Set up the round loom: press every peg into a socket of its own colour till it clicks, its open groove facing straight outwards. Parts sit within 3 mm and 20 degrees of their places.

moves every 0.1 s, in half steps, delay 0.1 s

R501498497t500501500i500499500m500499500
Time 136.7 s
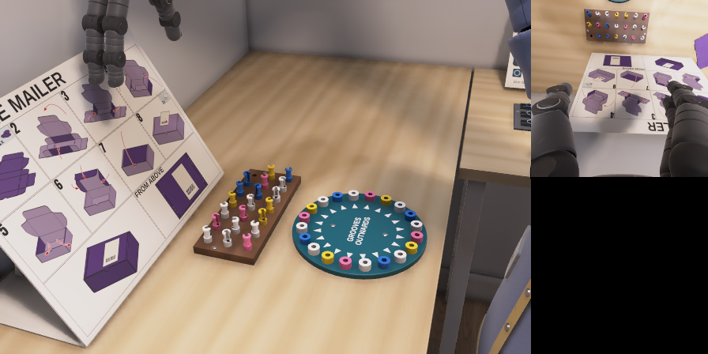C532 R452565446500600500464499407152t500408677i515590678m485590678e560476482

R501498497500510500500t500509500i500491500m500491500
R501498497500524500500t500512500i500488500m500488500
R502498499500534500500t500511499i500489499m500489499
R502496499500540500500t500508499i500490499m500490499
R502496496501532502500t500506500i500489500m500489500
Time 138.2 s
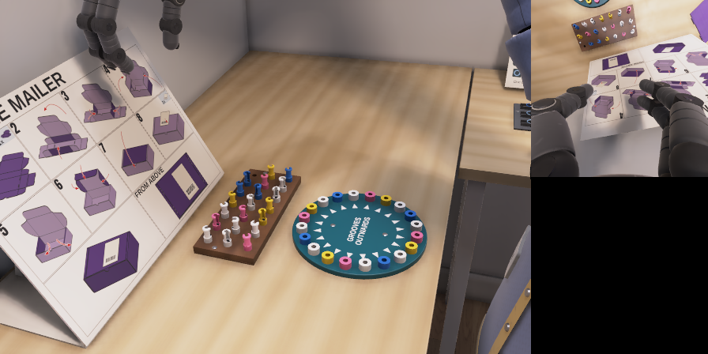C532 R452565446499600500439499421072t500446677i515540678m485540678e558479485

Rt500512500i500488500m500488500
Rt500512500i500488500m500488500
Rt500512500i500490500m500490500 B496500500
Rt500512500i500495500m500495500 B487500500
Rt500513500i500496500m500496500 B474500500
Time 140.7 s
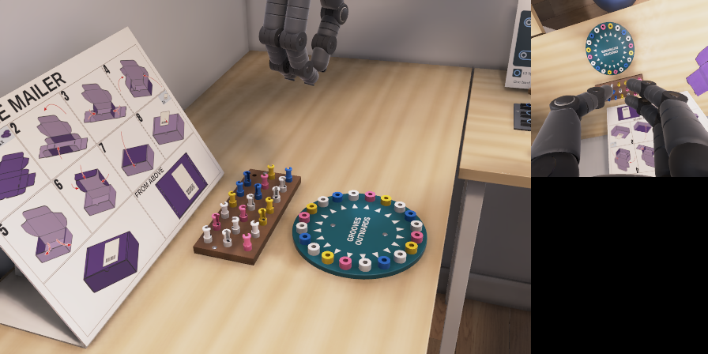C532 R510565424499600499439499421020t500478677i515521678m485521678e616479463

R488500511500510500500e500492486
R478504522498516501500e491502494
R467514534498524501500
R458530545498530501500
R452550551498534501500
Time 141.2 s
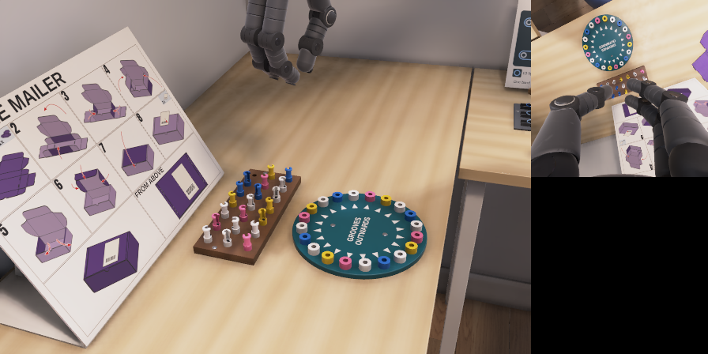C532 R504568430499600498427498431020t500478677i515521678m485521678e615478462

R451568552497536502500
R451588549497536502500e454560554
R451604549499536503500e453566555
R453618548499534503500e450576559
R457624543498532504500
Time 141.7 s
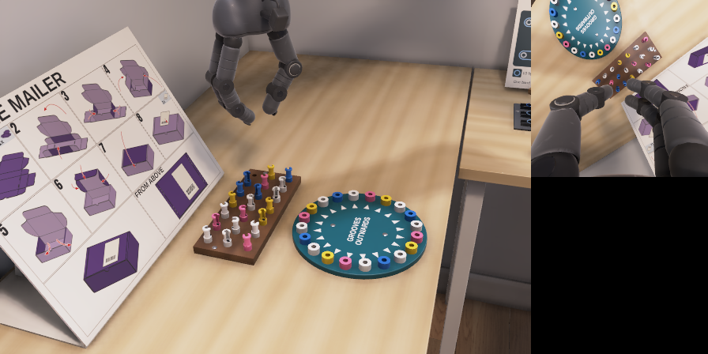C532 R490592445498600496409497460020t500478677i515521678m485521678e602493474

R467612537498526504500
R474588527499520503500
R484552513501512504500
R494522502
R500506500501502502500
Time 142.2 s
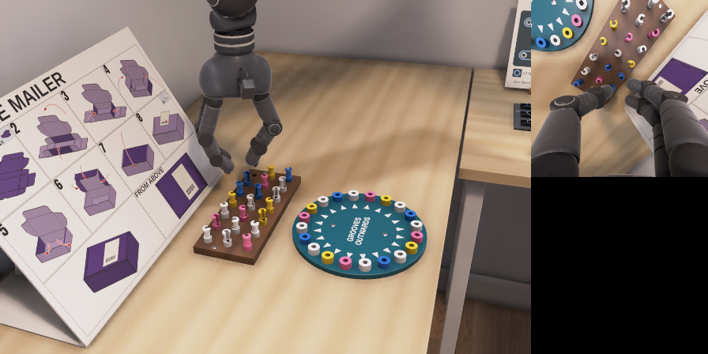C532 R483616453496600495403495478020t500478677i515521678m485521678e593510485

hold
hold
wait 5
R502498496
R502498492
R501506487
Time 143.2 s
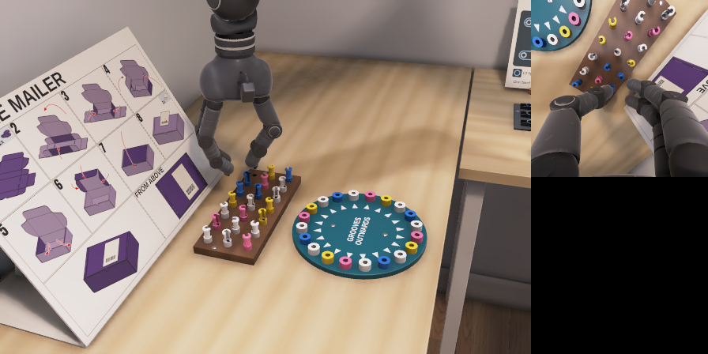C532 R483616453495600496402494479020t500478677i515521678m485521678e593511486

R501514483
R500514486
R502506492
R502502496
hold
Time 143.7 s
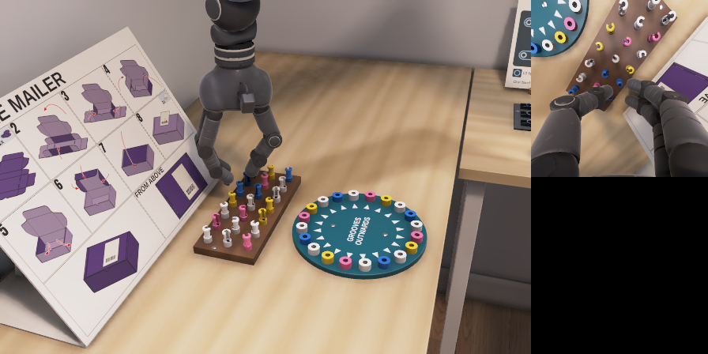C532 R482619451495600496402494479020t500478677i515521678m485521678e591512486

R501498497
hold
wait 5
R501506497t500505500i500496500m500496500
R501514497
R501518497t500505500i500496500m500496500
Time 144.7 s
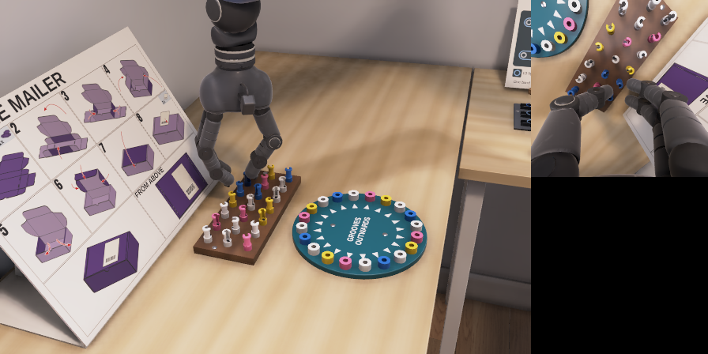C532 R482620451495600496402494479019t500479677i515520678m485520678e591513486

R502518496t500505500i500496500m500496500
R503512498t500505500i500496500m500496500
R502506499t500505500i500496500m500496500
Rt500505500i500496500m500496500
Rt500505500i500496500m500496500
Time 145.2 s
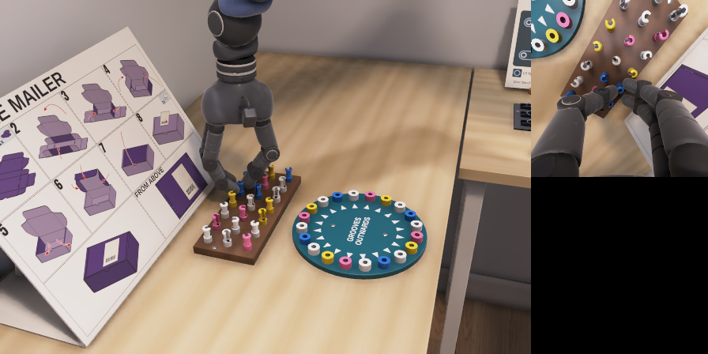C532 R483625451495600496402495478004t500487677i515514678m485514678e590515488

R501492497t500501500i500499500m500496500
R501486497i500501500m500496501
R501476497t500503499i500498499m500500499
R502466499t500506498i500495499m500499499
R506460498500496500500t500509497i500493498m500497498e508482490
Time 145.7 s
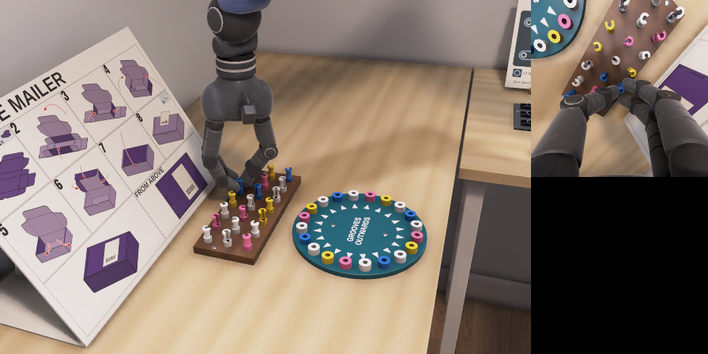C532 R482623450495600496402494479000t500489677i515513678m485509678e590514487

R512462497500492500500i500492497e512478489
R532466493502480499500t500507497i500491497m500497499
R552472492502464499500m500497499
R577480490502448499500
R597490486502434499500e564474520
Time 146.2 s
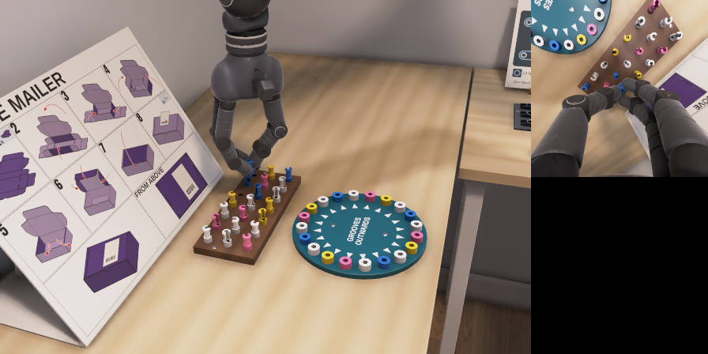C532 R489614450496600495407495463000t500492676i515513679m485507677e597508487

R606494482502428499500e568472520
R608496481502428496500e567478518
R588502485502442496500e549496523
R564508489501456497500e528522534
R539516493501472497500e509528532
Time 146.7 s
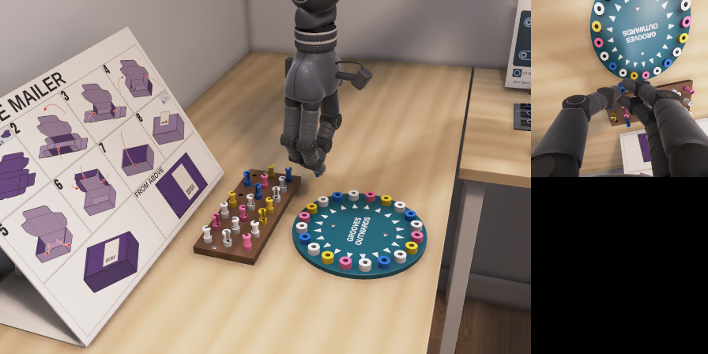C532 R515613446499600497445497416000t500492676i515513679m485506676e615502492

R519526497501486497500e496522519
R507526496e492516510
R502520496
R501512497
R501504497
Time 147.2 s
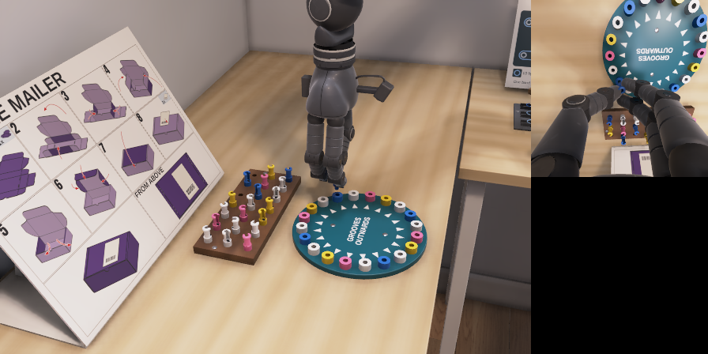C532 R521619445501600497457497410000t500492676i515513679m485506676e616507497

R501500497
hold
hold
R502498499
Ri500490496
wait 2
R502500499500498500500t500510495i500487494m500495497
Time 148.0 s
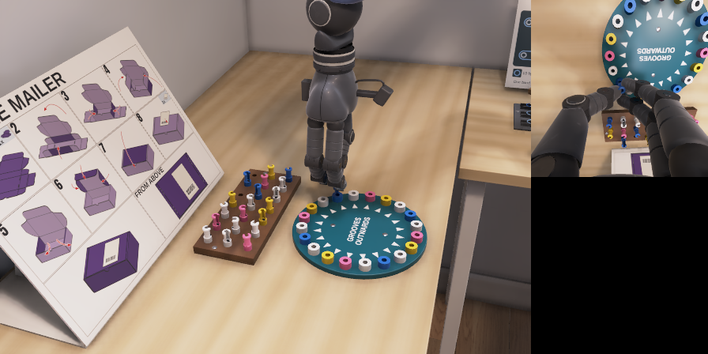C532 R521621445501600497457497410000t500492676i515512679m485506676e616507497

R502502499499496498500t500516492i500482492m500490495
R503502501498494497500
R501502502498494497500t500516492i500482492
R500502500
R501502497
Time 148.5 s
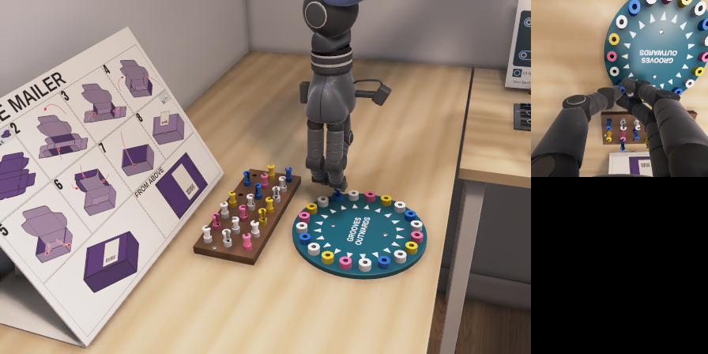C532 R521622446503600495461497408000t500493676i515512678m485504675e615508498

R502502496
R502504499
R502510499
R501518497
R501524497
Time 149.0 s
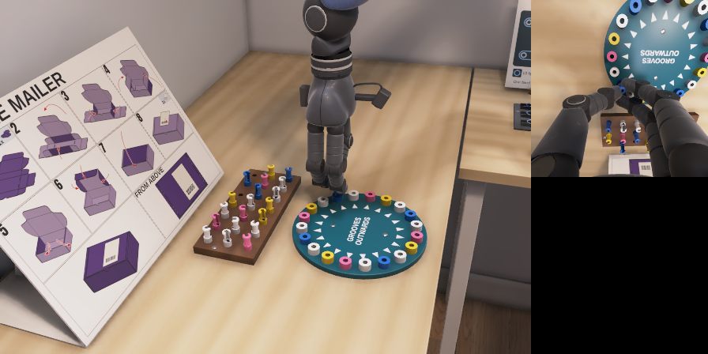C532 R521623446503600495461497408000t500494676i515512678m485504675e614509498

R502528496
R503522498t500517491i500484493
R503520498
R502508496e496500498
R502496496
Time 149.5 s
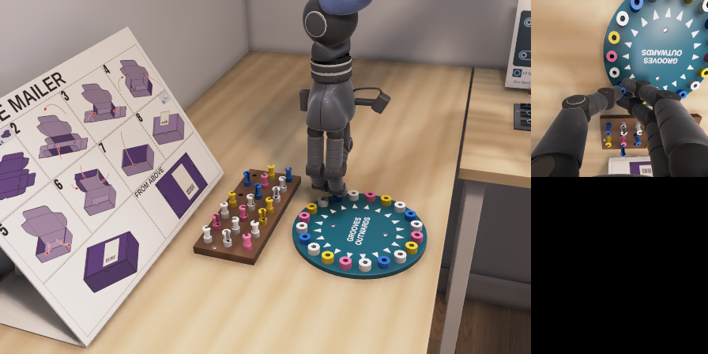C532 R521625446503600495461496408000t500494675i515512677m485504675e613510499

R502494496
hold
R502494496
hold
hold
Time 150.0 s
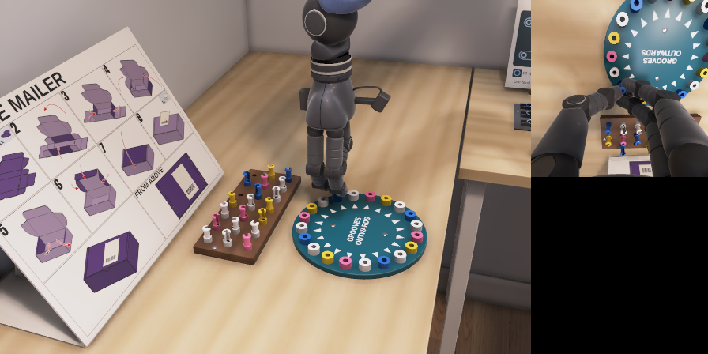C532 R521624446503600495461497408000t500494675i515512678m485504675e614509498

Rt500512494i500488495m500494497
R501496497t500504498i500496498m500498499
Rt500499500i500501500m500501500
Rt500498500i500502500m500502500
Rt500497500i500503500m500503500
Rt500496500i500504500m500505500
Rt500487500i500510499m500512501
Rt500487501i500507500m500512502
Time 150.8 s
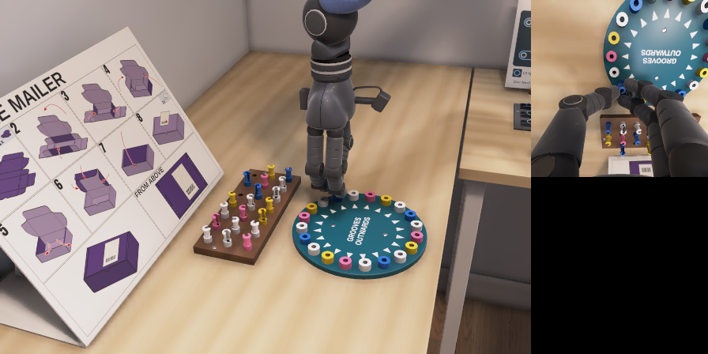C532 R521624446503600495461497408002t500489676i515517678m485509675e614509498

Rt500491501i500503500
Rm500505502
hold
Ri500499500
Rm500501500
R502496499
R502490499
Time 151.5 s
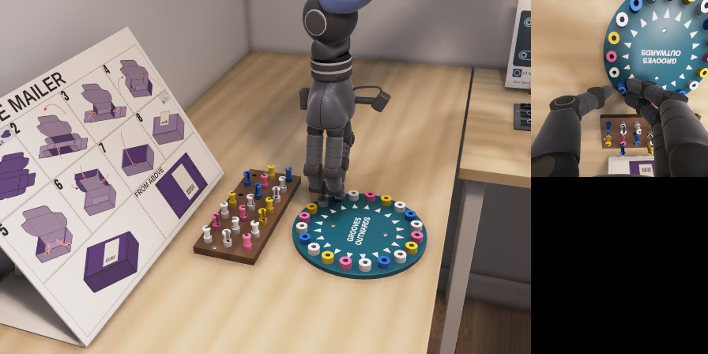C532 R521624446503600495461497408021t500478677i515521678m485520678e614509498

R501482497
R499474496
R497468495502502499500
R493468493502506499500
R478474486500512500500
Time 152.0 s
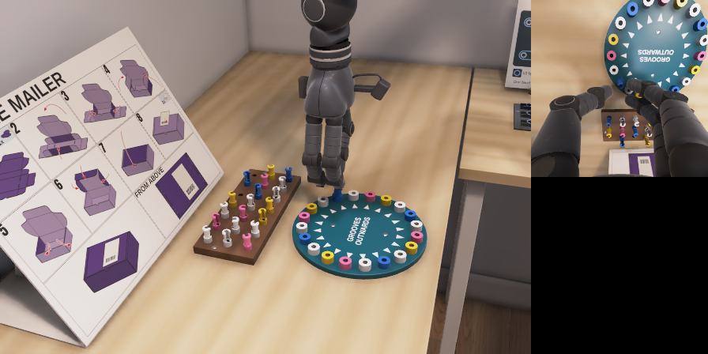C532 R521618445503600495460497409021t500478677i515521678m485521678e615507497

R461480480500522500500e471496481
R441488469500532500500e452502474
R425494459499542503500e437510470
R415498455499548503500
R411498453499550503500
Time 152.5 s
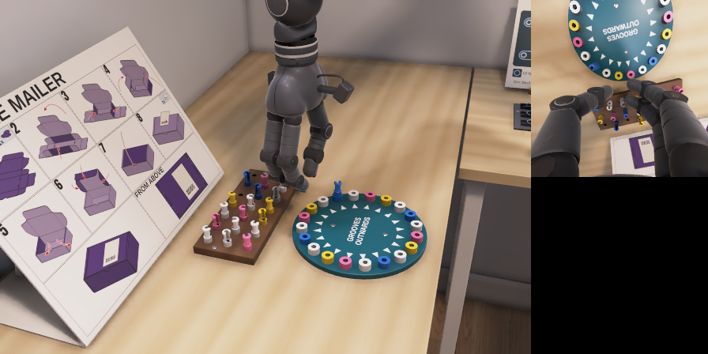C532 R505615438501600494435497424021t500478677i515521678m485521678e605506490

R410498452499550503500
R412498450501550504500e427518455
R416498453501548504500
R421496454501544504500
R435500464501536502500
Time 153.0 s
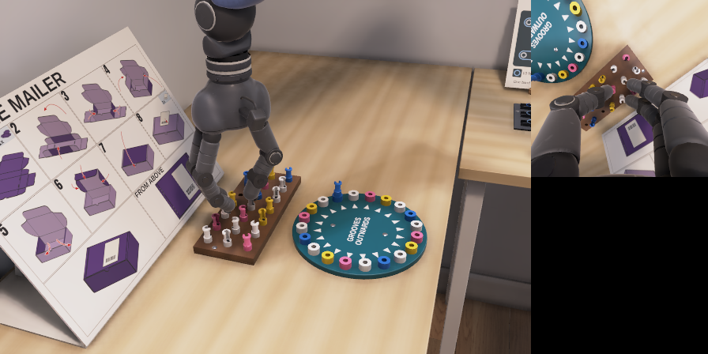C532 R481615426498600494408496461021t500478677i515521678m485521678e584510478

R452506472501528502500
R473514482499516503500
R489520491499506503500
R496516498501502502500e492510503
R499506498e497502499
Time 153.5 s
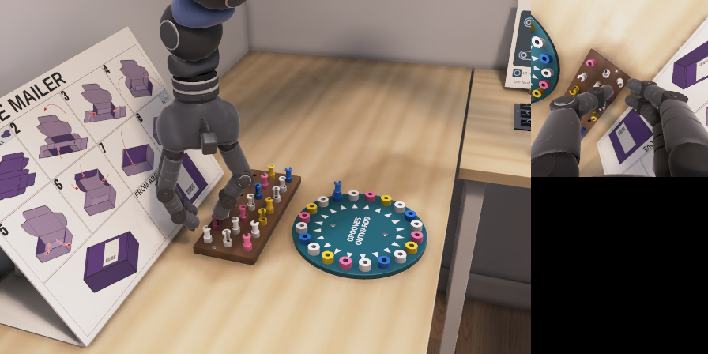C532 R472619421496600495403495478021t500478677i515521678m485521678e574515472

hold
R503498498
R502498499
hold
hold
hold
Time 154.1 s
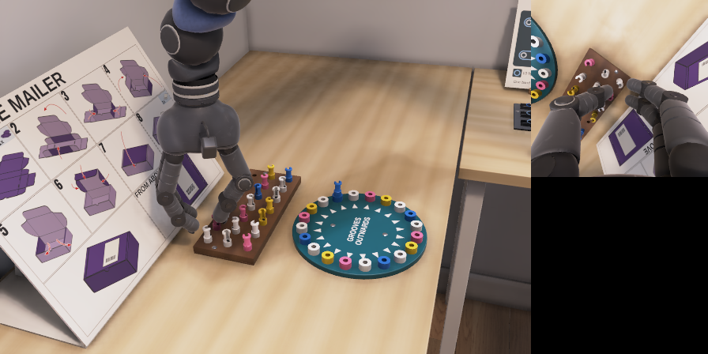C532 R472620421496600496403495478021t500478677i515521678m485521678e574515471

R501506497t500505500i500496500m500495500
R501514497
R501518497t500505500i500495500m500495500
R501518497t500505500i500495500m500495500
R502514499t500505500i500495500m500495500
R502506499t500505500i500495500m500495500
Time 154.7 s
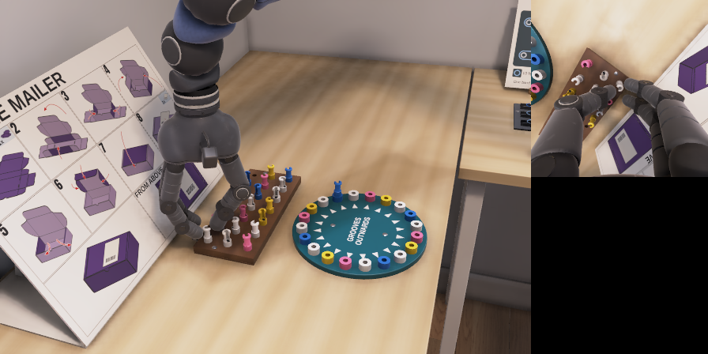C532 R471624420496600496403495478009t500484677i515516678m485515678e573517472

Rt500505500i500495500m500495500
Rt500505500i500495500m500495500
R501494497t500501500i500499500m500499500
R501488497t500503498i500497498m500499499
R501476497t500506497i500495497m500497498
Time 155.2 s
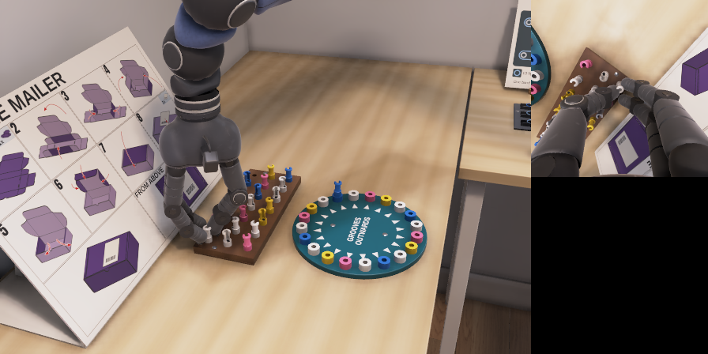C532 R472625420496600496403495478000t500489677i515512679m485509678e573518473

R502466499t500507496i500494497m500496498
R504462499500498500500t500506497e510482493
R510462501500494500500i500493498m500497499
R522466507500482500500m500498499
R535472517500470500500
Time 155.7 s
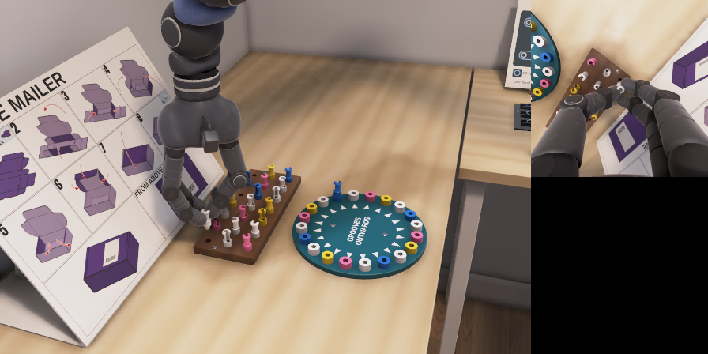C532 R472617421496600495403495476000t500491676i515512678m485506676e575513471

R551480526502454499500i500493497
R564488532502442499500e550474525
R574494535502436499500e558474529
R578496537502432499500e560478532
R579498536502430499500e559480531
